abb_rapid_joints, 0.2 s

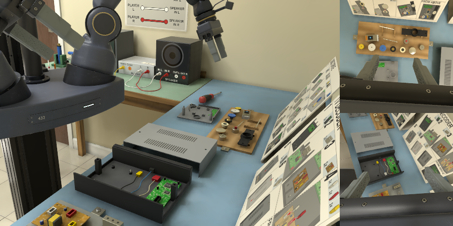R joints -17 5 -22 114 36 54 56, 415 -131 363, 24 70 -67, 95 -3 31, 110. L joints 57 -1 5 119 11 25 131, 322 498 256, 43 13 -89, 29 -96 0, 67. Torso joints 576. Base. Camera 883 -364 454, -62 68 -38, 73 69 4
T_ROB_R: MoveAbsJ [-16.6,5.3,-22.5,114.1,36.5,54.3,56.2], vmax, fine, tool0;
T_ROB_R: g_MoveTo 110.0;
T_ROB_L: MoveAbsJ [57.3,-1.2,4.9,118.8,11.2,25.4,131.4], vmax, fine, tool0;
T_ROB_L: g_MoveTo 67.1;
Set_torso [575.8];
Set_base [0.0,0.0,0.0];

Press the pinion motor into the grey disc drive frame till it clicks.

T_ROB_L: MoveAbsJ [51.9,7.8,3.4,121.1,3.1,11.3,145.7], vmax, fine, tool0;
T_ROB_L: g_MoveTo 35.1;
